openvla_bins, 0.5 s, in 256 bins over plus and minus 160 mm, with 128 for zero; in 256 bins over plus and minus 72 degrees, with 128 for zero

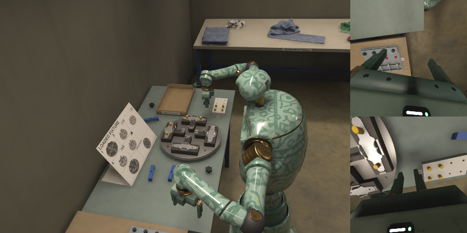R 213 -81 2011, 9 79 61, 24 -61 76, 28. L 51 386 1272, 9 79 61, 82 28 -49, 110. Base. Camera 2126, -9 -79 -61

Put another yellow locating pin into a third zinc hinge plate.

173 101 195 128 129 127 64 128 128 128 128 128 128 255 128 128 128
